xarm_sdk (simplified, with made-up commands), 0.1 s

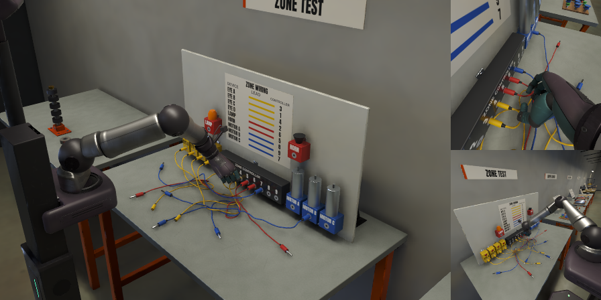R 647 -100 100, 46 17 -87, -1 -98 -20, 13, tips 17 27 106, 17 67 108, 6 44 74, -10 41 66, -21 39 59. Base. Camera -447 -1404 1077, 56 69 -45, 77 -64 -2
arm.set_servo_cartesian([647.2, -99.7, 100.5, -167.2, -26.8, -6.3])
arm.set_gripper_position(119)
arm.move_thumb(17.3, 26.7, 106.3)
arm.move_index(17.2, 66.7, 108.0)
arm.move_middle(6.3, 43.6, 73.8)
arm.move_ring(-9.9, 40.7, 65.7)
arm.move_little(-21.4, 38.9, 59.4)
base.move(0.0, 0.0, 0.0)

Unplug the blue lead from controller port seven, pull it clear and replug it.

arm.set_servo_cartesian([666.0, -171.4, 98.1, -160.9, -26.9, -8.7])
arm.set_gripper_position(117)
arm.move_thumb(17.0, 26.9, 107.1)
arm.move_index(17.0, 66.7, 107.9)
arm.move_middle(6.3, 43.6, 73.9)
arm.move_ring(-9.9, 40.7, 65.9)
arm.move_little(-21.2, 38.9, 60.1)
base.move(0.0, 0.1, 0.0)
